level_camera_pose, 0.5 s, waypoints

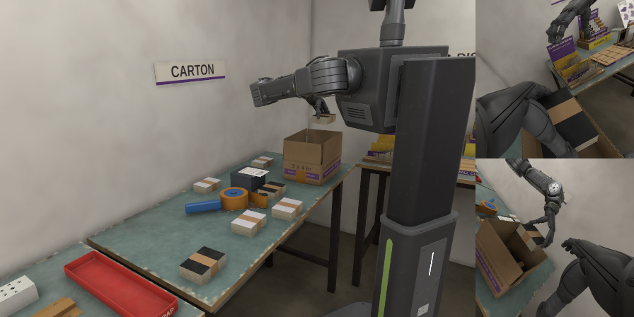R 572 204 1431, -30 95 9, -91 -31 26, 81, tips 13 -31 89, 18 110 90, 3 111 91, -10 111 88, -26 105 69. L 386 254 1402, 27 93 -24, -61 -3 -79, 81, tips 12 17 100, 18 -93 102, 4 -92 104, -11 -95 99, -23 -87 86. Base. Camera 531, -1 30 95, 100 4 0
R643551608470595509409469526081t500500500i500500500m500500500r500500500l500500500 L597564601527593476439497421081t500500500i500500500m500500500r500500500l500500500 B500500500

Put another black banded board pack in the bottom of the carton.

L600590601527593477440497420081t500488503i499518505m501508502
